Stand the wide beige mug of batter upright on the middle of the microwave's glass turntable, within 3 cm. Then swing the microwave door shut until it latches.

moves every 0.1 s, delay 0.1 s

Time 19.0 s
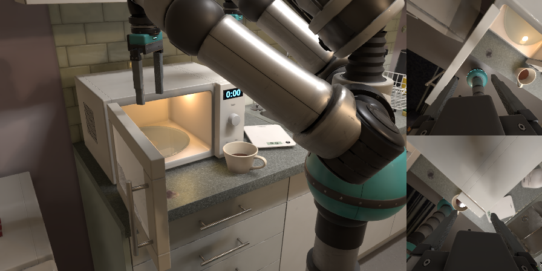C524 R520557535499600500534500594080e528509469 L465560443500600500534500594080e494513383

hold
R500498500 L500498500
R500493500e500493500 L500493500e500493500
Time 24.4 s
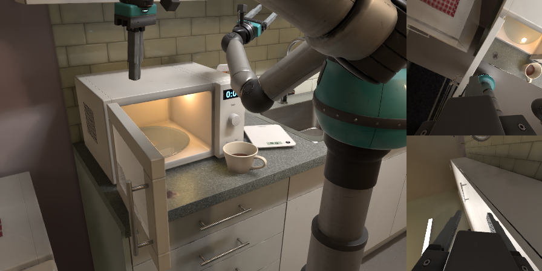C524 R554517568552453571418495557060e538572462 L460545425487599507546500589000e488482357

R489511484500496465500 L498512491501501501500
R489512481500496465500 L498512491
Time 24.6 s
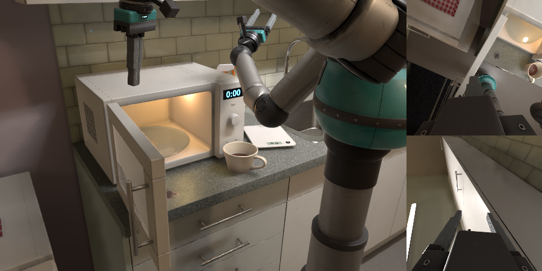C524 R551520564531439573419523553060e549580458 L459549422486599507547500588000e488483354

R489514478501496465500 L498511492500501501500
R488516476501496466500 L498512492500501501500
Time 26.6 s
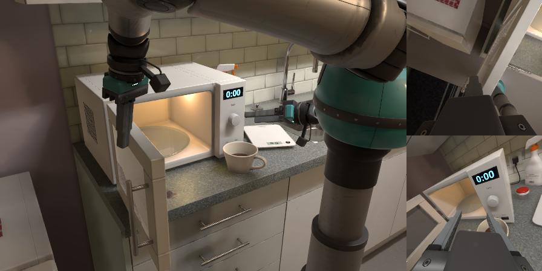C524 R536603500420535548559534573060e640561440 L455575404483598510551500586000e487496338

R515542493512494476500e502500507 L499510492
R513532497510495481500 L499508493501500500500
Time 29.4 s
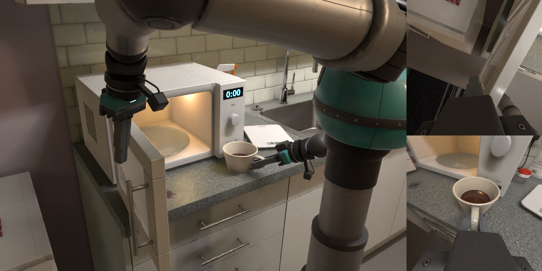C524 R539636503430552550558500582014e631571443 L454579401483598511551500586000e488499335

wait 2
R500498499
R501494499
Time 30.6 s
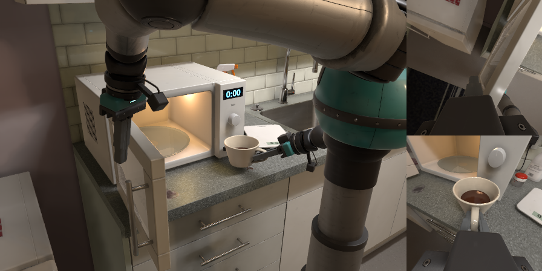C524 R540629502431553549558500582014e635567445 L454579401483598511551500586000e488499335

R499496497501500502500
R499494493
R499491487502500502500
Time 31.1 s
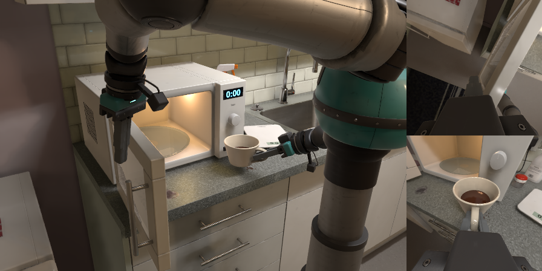C524 R539626498430551550558500582014e635566439 L454579401483598511551500586000e488499335

R483484476501500502500
R476484479e489507488
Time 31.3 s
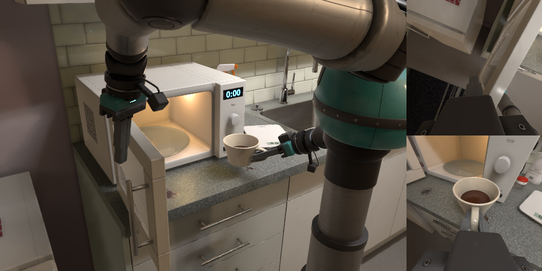C524 R536623492430551550558500581014e634566435 L454579401483598511551500586000e488499335

R469485485e484513497
R463488494501500502500
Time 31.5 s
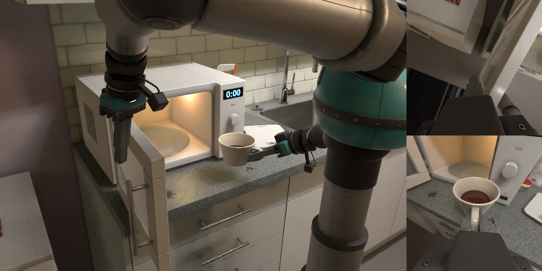C524 R529620488430551550558500581014e631569435 L454579401483598511551500586000e488499335

R460490502
R459493509
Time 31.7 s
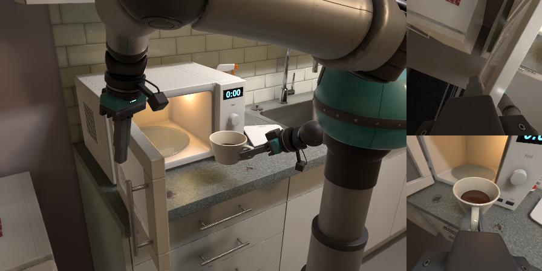C524 R523618488430550550558500581014e625574437 L454579401482598511551500586000e488499335

R459495514
R459496518
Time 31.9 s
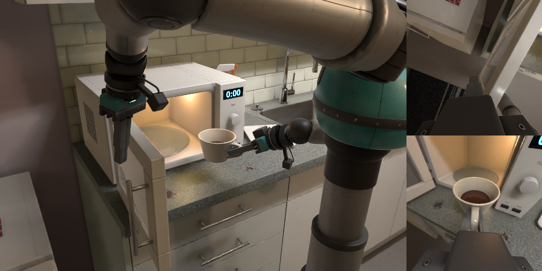C524 R514617491430550550558500581014e617580441 L454579401483598511551500586000e488499335

R460496520
R462497522501501501500
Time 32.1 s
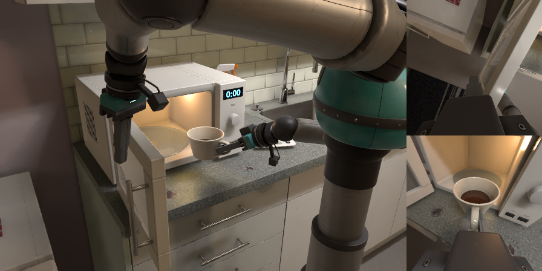C524 R502617496430551550558500581014e609584447 L454579401483598511551500586000e488499335

R463497524
R463497525
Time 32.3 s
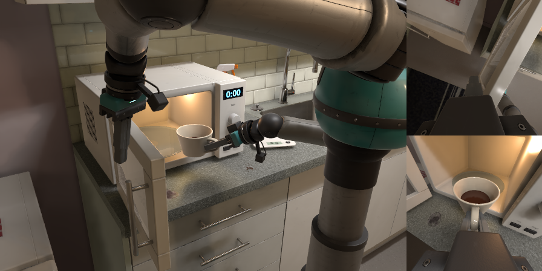C524 R494617501431551551559500581014e601587451 L454579401483598511551500586000e488499335

R463497526501500502500e463504527
R464498527e464501526
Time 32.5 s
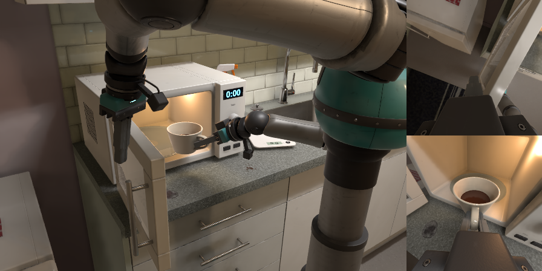C524 R488617506431551551559500581014e592588457 L454579401483598511551500586000e488498335

R465498527
R466497528
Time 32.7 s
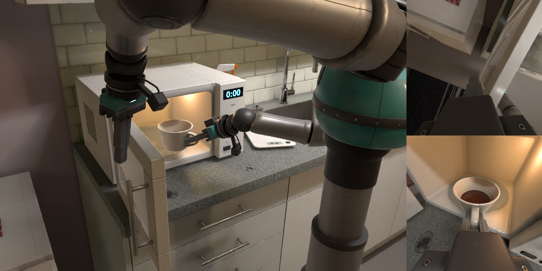C524 R480617512430551551559500580014e584587462 L454579401482598511551500586000e488498335

R467497528
R468499528
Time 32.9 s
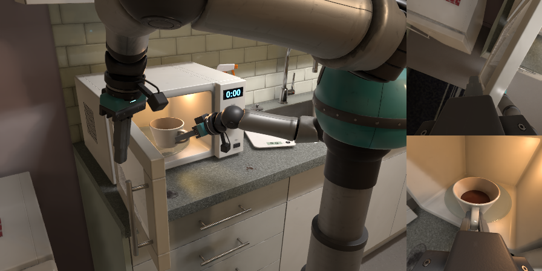C524 R473617518430550551559500580014e576586467 L454580401483598511551500586000e488498335

R470501526
R475502522
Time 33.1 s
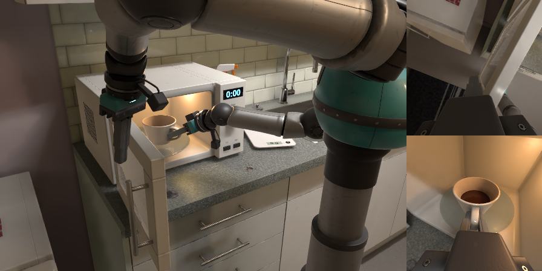C524 R466617524430550551560501580014e569584471 L454580401483598511551500586000e488498335

R480504517
R486506512501500501500
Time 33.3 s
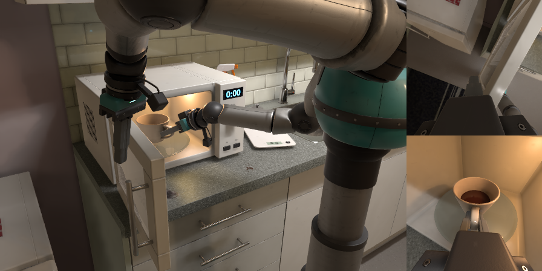C524 R460618529431550551560501580014e563582473 L454580401483598511551500586000e488498335

R492507507
R496506502
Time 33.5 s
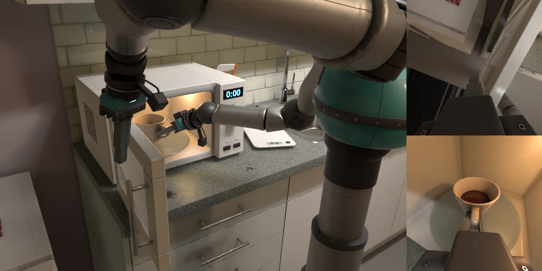C524 R458620532431550552560500580014e560580474 L454580401483598511551500586000e488498335

R499504500
R500502500
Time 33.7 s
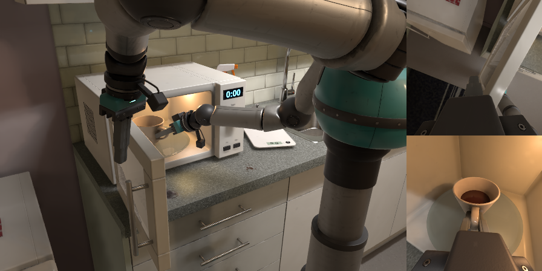C524 R457622532431550552560501580014e559580474 L454580401483598511551500586000e488498335

hold
hold
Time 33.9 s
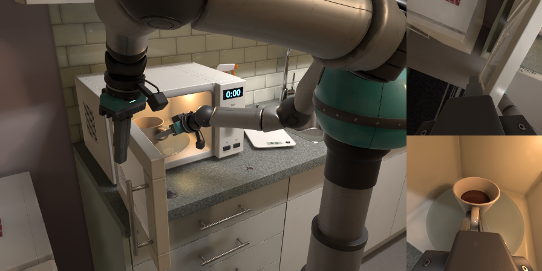C524 R457622532431550552560500580014e559580474 L454580401483598511551500586000e488498335

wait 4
R501498499
hold
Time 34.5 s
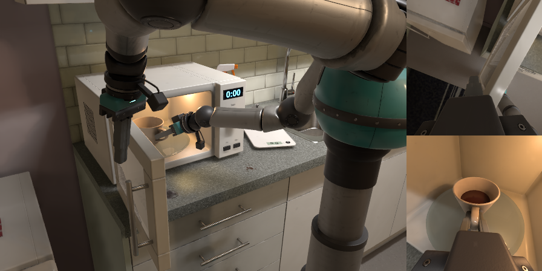C524 R457622532431550552560500580014e559580474 L454580401483598511551500586000e488498335

hold
hold
R500499500500500500526
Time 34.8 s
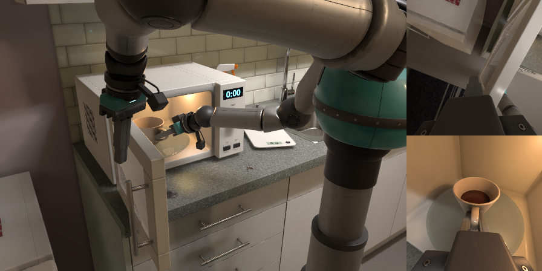C524 R457622532431551551560501580014e559580474 L454580401483598511551500586000e488498335

hold
hold
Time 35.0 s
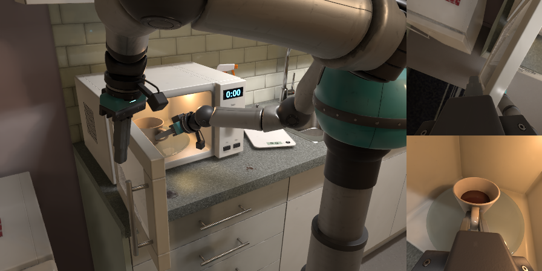C524 R457621532431550552560500580028e559580474 L454579401483598511551500586000e488498335

hold
hold
